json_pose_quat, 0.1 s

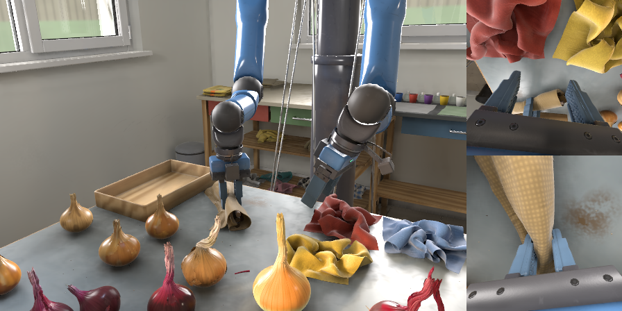R 516 2 17, 0 0 -100, -74 67 0, 26. L 520 242 97, 3 -42 -91, 100 0 3, 70. Base. Camera 1262 589 452, -75 -58 -31, -60 80 -3
{"right": {"position": [0.516, 0.002, 0.017], "rotation": [0.000, 0.403, -0.915, -0.002], "gripper": 0.026}, "left": {"position": [0.520, 0.242, 0.097], "rotation": [0.165, 0.691, 0.689, -0.141], "gripper": 0.070}, "base": [0.000, 0.000, 0.000]}

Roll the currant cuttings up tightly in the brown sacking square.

{"right": {"position": [0.516, -0.006, 0.015], "rotation": [0.000, 0.349, -0.937, -0.002], "gripper": 0.024}}
